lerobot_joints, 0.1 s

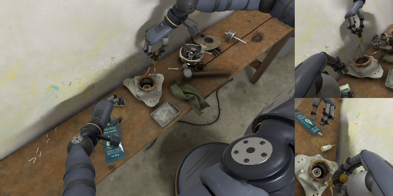R joints 75 27 -77 92 78 -58 -6, 559 15 194, 6 1 -100, 38 92 3, 15, tips 15 31 124, 24 61 125, 6 60 125, -10 42 58, -22 41 52. L joints 44 76 -71 99 161 -33 -80, 484 264 126, 8 -56 -82, -66 58 -47, 41, tips 15 -19 125, 24 -74 126, 6 -75 125, -10 -40 66, -22 -39 59. Torso joints 628. Base. Camera 137 405 783, 41 -33 -85, -66 -75 -3
{"right_j1.pos": 75.2, "right_j2.pos": 26.8, "right_j3.pos": -76.9, "right_j4.pos": 92.1, "right_j5.pos": 77.9, "right_j6.pos": -57.6, "right_j7.pos": -5.8, "right_grip.pos": 15, "right_thumb_x.pos": 14.8, "right_thumb_y.pos": 30.6, "right_thumb_z.pos": 124.3, "right_index_x.pos": 23.6, "right_index_y.pos": 61.1, "right_index_z.pos": 125.5, "right_middle_x.pos": 6.2, "right_middle_y.pos": 59.7, "right_middle_z.pos": 125.1, "right_ring_x.pos": -9.9, "right_ring_y.pos": 41.8, "right_ring_z.pos": 57.8, "right_little_x.pos": -21.9, "right_little_y.pos": 41.2, "right_little_z.pos": 52.2, "left_j1.pos": 44.4, "left_j2.pos": 75.8, "left_j3.pos": -71.3, "left_j4.pos": 98.5, "left_j5.pos": 160.8, "left_j6.pos": -33.1, "left_j7.pos": -79.6, "left_grip.pos": 42, "left_thumb_x.pos": 15.1, "left_thumb_y.pos": -18.8, "left_thumb_z.pos": 124.8, "left_index_x.pos": 23.8, "left_index_y.pos": -74.2, "left_index_z.pos": 125.9, "left_middle_x.pos": 6.4, "left_middle_y.pos": -74.8, "left_middle_z.pos": 125.3, "left_ring_x.pos": -9.5, "left_ring_y.pos": -40.1, "left_ring_z.pos": 65.6, "left_little_x.pos": -21.6, "left_little_y.pos": -39.0, "left_little_z.pos": 59.3, "t1.pos": 627.6, "forward.pos": 0.0, "left.pos": 0.0, "turn_left.pos": 0.0}

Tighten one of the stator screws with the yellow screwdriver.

{"right_j1.pos": 75.2, "right_j2.pos": 26.8, "right_j3.pos": -76.9, "right_j4.pos": 92.2, "right_j5.pos": 77.9, "right_j6.pos": -57.6, "right_j7.pos": -5.8, "right_grip.pos": 1, "right_thumb_x.pos": 15.1, "right_thumb_y.pos": 37.4, "right_thumb_z.pos": 123.2, "right_index_x.pos": 22.7, "right_index_y.pos": 59.2, "right_index_z.pos": 124.1, "right_middle_x.pos": 6.0, "right_middle_y.pos": 55.0, "right_middle_z.pos": 123.3, "right_ring_x.pos": -10.2, "right_ring_y.pos": 42.4, "right_ring_z.pos": 58.4, "right_little_x.pos": -21.7, "right_little_y.pos": 41.2, "right_little_z.pos": 52.1, "left_j1.pos": 44.5, "left_j2.pos": 75.8, "left_j3.pos": -71.4, "left_j4.pos": 98.5, "left_j5.pos": 160.7, "left_j6.pos": -33.1, "left_j7.pos": -79.5, "left_grip.pos": 43, "left_thumb_x.pos": 15.2, "left_thumb_y.pos": -18.8, "left_thumb_z.pos": 124.8, "left_index_x.pos": 23.8, "left_index_y.pos": -74.2, "left_index_z.pos": 125.9, "left_middle_x.pos": 6.4, "left_middle_y.pos": -74.6, "left_middle_z.pos": 125.3, "left_ring_x.pos": -9.5, "left_ring_y.pos": -40.2, "left_ring_z.pos": 65.7, "left_little_x.pos": -21.4, "left_little_y.pos": -38.9, "left_little_z.pos": 59.3, "t1.pos": 627.6, "forward.pos": 0.0, "left.pos": 0.1, "turn_left.pos": 0.0}
